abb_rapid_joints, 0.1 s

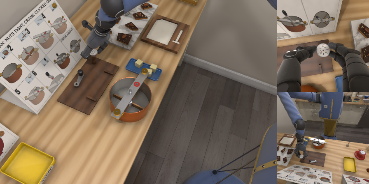R joints 115 18 -128 88 -55 4 -104, 967 -102 88, 36 -4 -93, -11 -99 0, 34, tips 0 -30 176, 15 26 178, -15 29 178. Torso joints 655. Camera 467 454 901, 22 -50 -84, -86 -50 7
MoveAbsJ [115.5,18.0,-128.4,87.5,-55.3,4.2,-104.3], vmax, fine, tool0;
g_MoveTo 34.4;
Set_thumb [0.0,-29.7,176.3];
Set_index [15.2,25.7,177.8];
Set_middle [-15.2,28.7,177.8];
Set_torso [654.8];

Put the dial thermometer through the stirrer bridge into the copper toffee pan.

MoveAbsJ [116.2,18.1,-128.0,87.6,-55.9,4.9,-104.4], vmax, fine, tool0;
g_MoveTo 19.6;
Set_thumb [0.0,-17.9,172.8];
Set_index [15.2,17.5,175.4];
Set_middle [-15.2,20.3,176.0];
